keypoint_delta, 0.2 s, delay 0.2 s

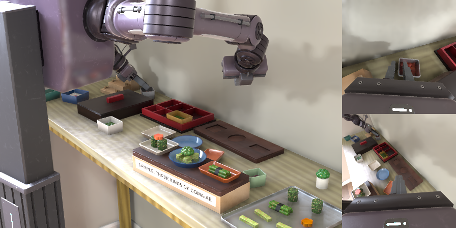R 174 468 1452, -6 64 76, 100 0 8, 0. L -122 693 2114, 70 71 9, 19 -6 -98, 20. Base. Camera 733, -1 36 93, 100 3 0

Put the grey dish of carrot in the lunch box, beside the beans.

R499500500497500499505499500 L501503500497499519505497480 B500500500
